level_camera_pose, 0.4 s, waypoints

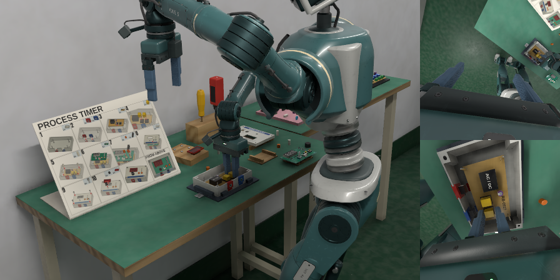R 36 782 1604, 1 100 -1, -71 1 71, 24. L -122 379 1238, 0 100 0, 40 0 92, 110. Base. Camera 818, -2 38 92, 100 4 0
R509696651501600499429501571024 L469595560500600500540500592110 B500500500

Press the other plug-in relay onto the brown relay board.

R509694652501600500430501571024
